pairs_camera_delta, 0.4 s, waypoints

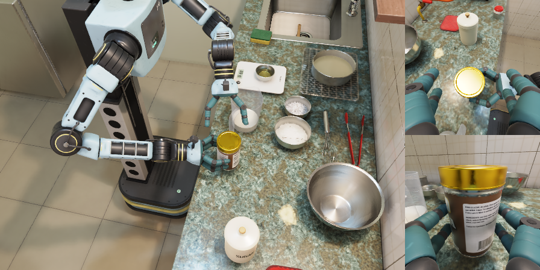R 78 64 1202, 100 3 8, 3 80 -60, 69, tips 19 -42 130, 19 43 131, -19 42 131, -19 -41 131. L 75 -44 1099, 5 99 14, -100 5 2, 105, tips 19 61 131, 19 -60 131, -19 -60 131, -19 60 131. Camera 1093, -4 -60 -80

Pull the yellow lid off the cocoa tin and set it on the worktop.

R: position x=+0 y=-1 z=+0 rotation rx=+0.0 ry=+0.1 rz=+0.0 grip=-15 thumb thumb_x=+0 thumb_y=+40 thumb_z=-11 index index_x=+0 index_y=-58 index_z=-24 middle middle_x=+0 middle_y=-57 middle_z=-24 ring ring_x=+0 ring_y=+57 ring_z=-24 | L: position x=+1 y=+9 z=+5 grip=+1 thumb thumb_x=+0 thumb_y=+0 thumb_z=+0 index index_x=+0 index_y=+0 index_z=-1 middle middle_x=+0 middle_y=+0 middle_z=-1 ring ring_x=+0 ring_y=+0 ring_z=-1
